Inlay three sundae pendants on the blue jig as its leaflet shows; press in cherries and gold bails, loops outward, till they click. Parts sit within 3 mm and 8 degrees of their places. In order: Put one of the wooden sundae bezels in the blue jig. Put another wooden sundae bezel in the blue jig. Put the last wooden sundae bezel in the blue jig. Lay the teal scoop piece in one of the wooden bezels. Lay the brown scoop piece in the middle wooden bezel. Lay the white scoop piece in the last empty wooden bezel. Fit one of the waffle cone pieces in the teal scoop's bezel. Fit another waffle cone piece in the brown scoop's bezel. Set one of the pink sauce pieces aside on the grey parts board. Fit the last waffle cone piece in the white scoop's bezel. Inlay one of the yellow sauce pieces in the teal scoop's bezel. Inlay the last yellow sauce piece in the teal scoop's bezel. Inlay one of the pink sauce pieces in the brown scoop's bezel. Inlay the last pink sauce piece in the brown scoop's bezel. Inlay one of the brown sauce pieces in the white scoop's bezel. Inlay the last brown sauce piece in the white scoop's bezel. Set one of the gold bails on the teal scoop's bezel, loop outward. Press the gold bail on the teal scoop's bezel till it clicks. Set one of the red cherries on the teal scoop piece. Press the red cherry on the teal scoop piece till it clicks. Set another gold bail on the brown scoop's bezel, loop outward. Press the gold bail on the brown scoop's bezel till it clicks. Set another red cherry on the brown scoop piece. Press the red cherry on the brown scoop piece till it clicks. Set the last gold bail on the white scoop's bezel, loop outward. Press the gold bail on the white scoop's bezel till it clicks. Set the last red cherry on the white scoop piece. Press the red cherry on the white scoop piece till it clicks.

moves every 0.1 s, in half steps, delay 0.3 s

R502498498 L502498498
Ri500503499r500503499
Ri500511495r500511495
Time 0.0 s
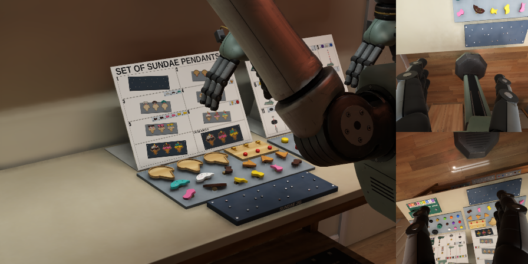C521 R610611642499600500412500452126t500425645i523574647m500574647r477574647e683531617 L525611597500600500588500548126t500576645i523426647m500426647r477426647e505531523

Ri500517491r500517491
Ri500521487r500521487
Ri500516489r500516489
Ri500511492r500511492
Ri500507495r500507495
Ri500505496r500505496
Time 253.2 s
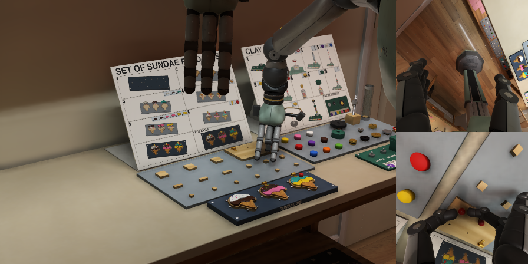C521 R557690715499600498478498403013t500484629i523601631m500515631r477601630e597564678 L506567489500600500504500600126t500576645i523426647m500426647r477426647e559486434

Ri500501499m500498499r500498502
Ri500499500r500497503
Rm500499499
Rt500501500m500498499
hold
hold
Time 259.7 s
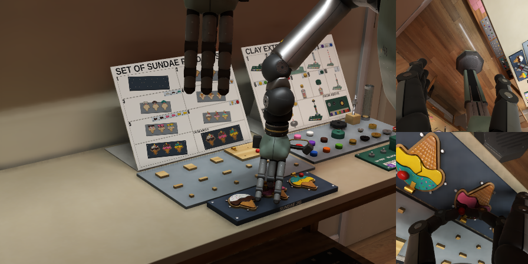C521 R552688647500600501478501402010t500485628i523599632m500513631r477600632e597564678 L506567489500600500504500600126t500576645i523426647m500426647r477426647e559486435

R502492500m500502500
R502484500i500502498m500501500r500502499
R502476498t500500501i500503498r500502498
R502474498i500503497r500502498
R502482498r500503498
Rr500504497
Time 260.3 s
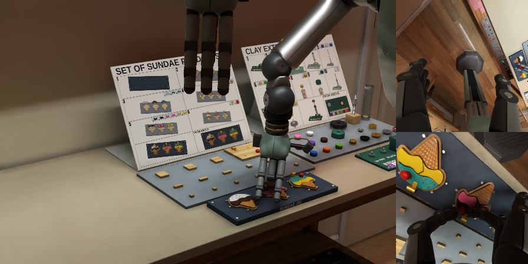C521 R552686647500600501478501402013t500484628i523599632m500515631r477600632e598562678 L506567489500600500504500600126t500576645i523426647m500426647r477426647e559486435

Rr500503498
Rt500502500m500498500
Rt500505500m500494500
hold
Rt500504500m500494499
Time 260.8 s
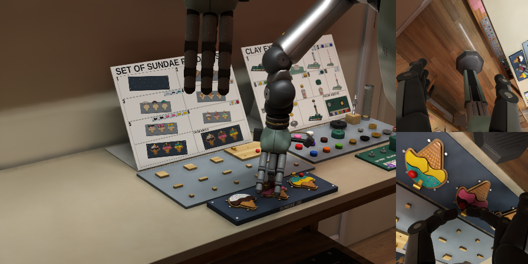C521 R552683647500600501478501402013t500484629i523602629m500515631r477602630e598561678 L506567489500600500504500600126t500576645i523426647m500426647r477426647e559486435

Rt500504500m500494499
Rt500504500m500495500
Rt500504500m500496500
Rt500504500
Rt500501499i500499501m500498499r500499501
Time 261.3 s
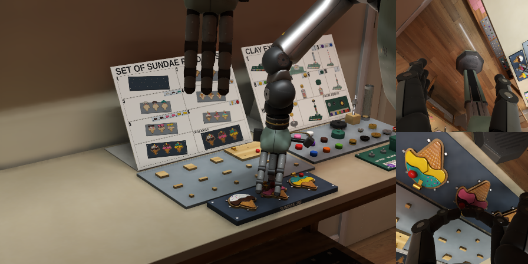C521 R552683647500600501478501402000t500490629i523602629m500506631r477602629e598561678 L506567489500600500504500600126t500576645i523426647m500426647r477426647e559486435

Ri500497502m500497499r500497503
Ri500496503m500497498r500496503
R500498498t500501499i500497503r500496503
R494500491498500500500i500498502r500497502
R489500482494500501500r500499501
R486500478494500501500
R486502478494500503500
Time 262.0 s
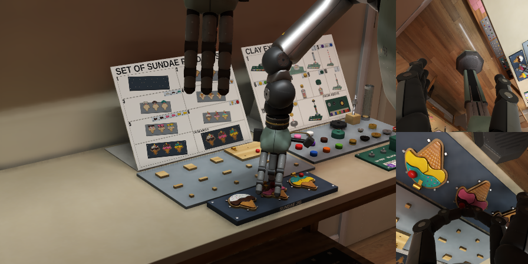C521 R552683647500600501478501402000t500491629i523599632m500505631r477598633e598562678 L506567489500600500504500600126t500576645i523426647m500426647r477426647e559486435

R486502478494502503500
R488502480496502501500
R494506487
R499512494
R502512498
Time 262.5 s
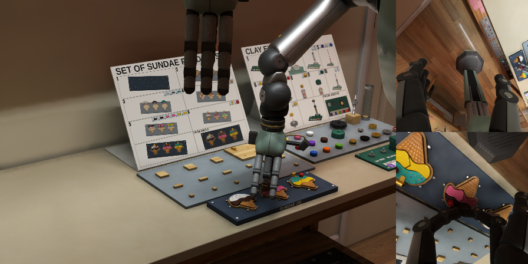C521 R547684641498600495477495403000t500491629i523597634m500505631r477597633e595564677 L506567489500600500504500600126t500576645i523426647m500426647r477426647e559486435

R502510500
R502506502
R500502502
R500500502
R500502502
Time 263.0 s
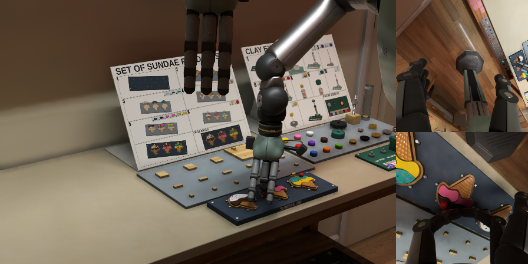C521 R547687640498600495477495403000t500491629i523597634m500505631r477597633e594567677 L506567489500600500504500600126t500576645i523426647m500426647r477426647e559486435

R500506502
hold
R502500500
R502492500
R502482500
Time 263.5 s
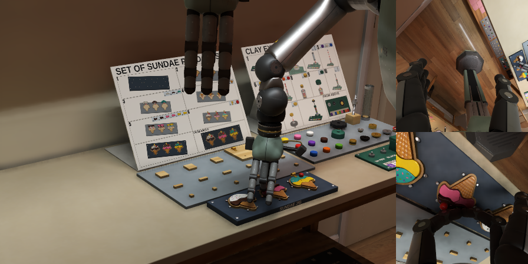C521 R546688641498600496477495403000t500491628i523597634m500505630r477597633e594567677 L506567489500600500504500600126t500576645i523426647m500426647r477426647e559486435

R506476499t500500499m500498499
R513480506502500500500
R521488517506498499500
R525494526508498499500
R523496527508500499500t500501500
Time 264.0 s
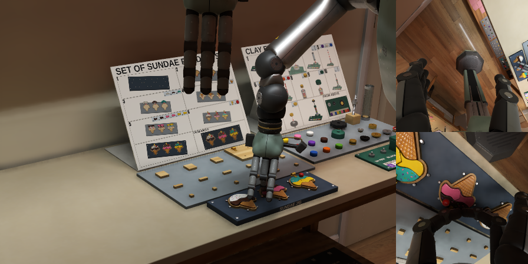C521 R547684641499600495477495403000t500491629i523597634m500505631r477597633e596564678 L506567489500600500504500600126t500576645i523426647m500426647r477426647e559486435

R515498516
Rt500502500m500497499
hold
hold
Rm500498499
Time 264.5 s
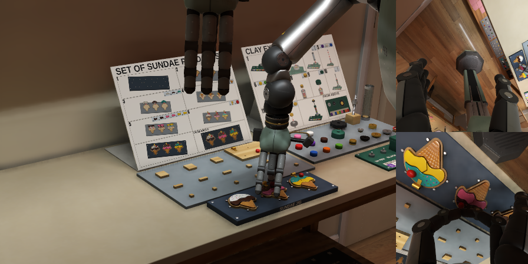C521 R552683647500600501478501402000t500490629i523597634m500505631r477597633e598561678 L506567489500600500504500600126t500576645i523426647m500426647r477426647e559486435

hold
R496500490
R489500482496500501500
R486502476
R486502476496500501500
R486502478494500501500t500501499
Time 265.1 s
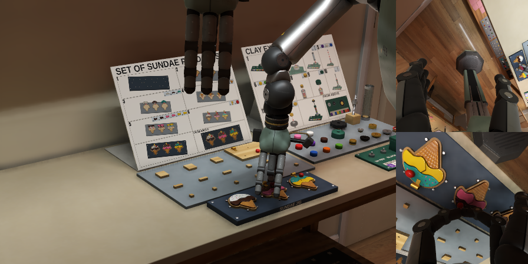C521 R550684645499600499478499402000t500491629i523597634m500505631r477597633e597562678 L506567489500600500504500600126t500576645i523426647m500426647r477426647e559486435

R489502482
R494506487
R499510494
R502512498498500500500
R502510500
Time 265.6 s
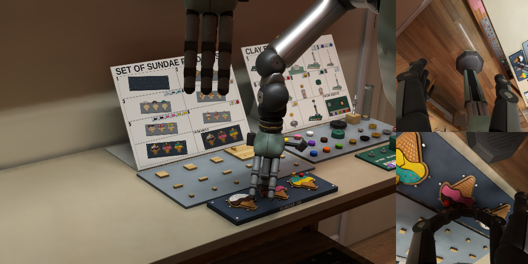C521 R547685640499600496478496403000t500490629i523597634m500505631r477597633e595565677 L506567489500600500504500600126t500576645i523426647m500426647r477426647e559486435

R500506502
R500502502
R500500502
R500502502
R500506502
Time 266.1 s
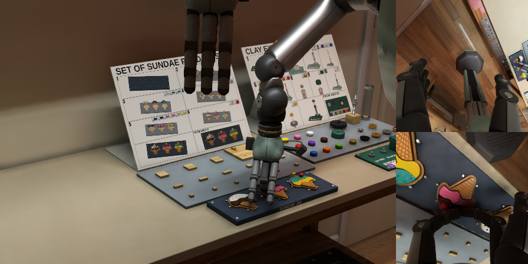C521 R547687640499600495478495403000t500491629i523597634m500505631r477597633e594567677 L506567489500600500504500600126t500576645i523426647m500426647r477426647e559486435

R500506500
R500500500m500499499
R500492500
R502482498
R506474497500500502500
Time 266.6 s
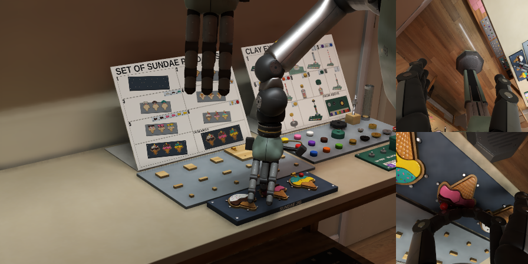C521 R547687641499600496478496403000t500491628i523597634m500505631r477597633e594567677 L506567489500600500504500600126t500576645i523426647m500426647r477426647e559486435

R514480508504500501500
R521490519506500499500m500498499
R525496526508500499500
R523496527508500499500
R515496516
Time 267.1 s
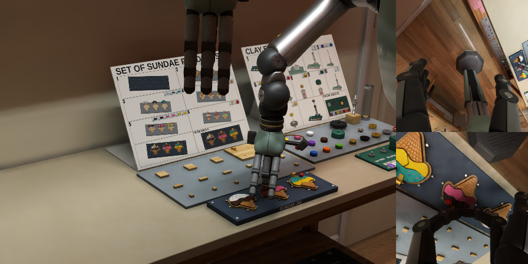C521 R549684643499600498478498402000t500491629i523597634m500506631r477597633e596563678 L506567489500600500504500600126t500576645i523426647m500426647r477426647e559486435

hold
hold
hold
hold
R504504497496500501500m500497499
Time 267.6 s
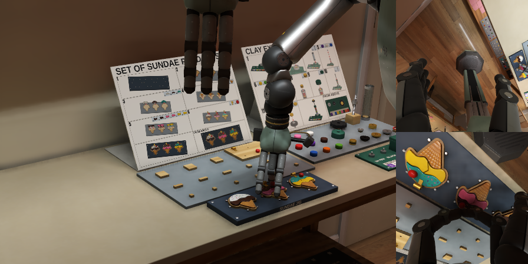C521 R552683647500600501478501402000t500491629i523597634m500506631r477597633e598561678 L506567489500600500504500600126t500576645i523426647m500426647r477426647e559486435

R506510497492500501500
R506510497492500501500
R502508498
R502508498
R502510498
R502516500t500501500
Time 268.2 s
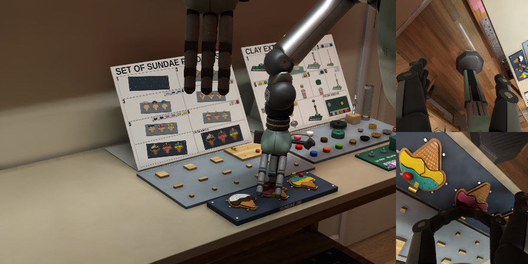C521 R552686647499600496478496403000t500491629i523597634m500505631r477597633e599561678 L506567489500600500504500600126t500576645i523426647m500426647r477426647e559486435

R504524499
R504530499
R504534499
R504534499
hold
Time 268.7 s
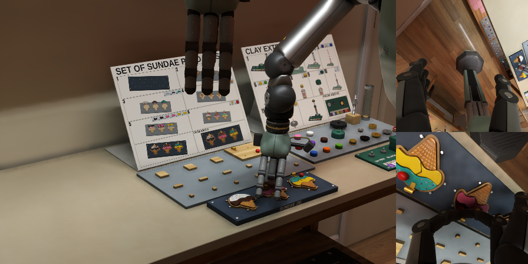C521 R552687646498600497478497403000t500491626i523597634m500505627r477597633e598562678 L506567489500600500504500600126t500576645i523426647m500426647r477426647e559486435

hold
hold
R504518499
R504504499t500501504
R504490499t500499504i500501499m500500504r500501499
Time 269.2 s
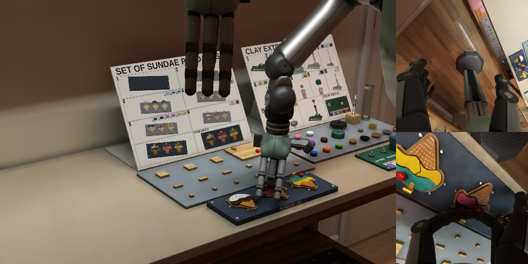C521 R552688646498600497478497402000t500491623i523597634m500506625r477597633e598563678 L506567488500600500504500600126t500576645i523426647m500426647r477426647e559486435

R504480499t500495503i500504497m500506503r500503497
R504476499t500492502i500505496m500510502r500505496
R504476497
R502480498
R500486500500502500500i500501499m500503500
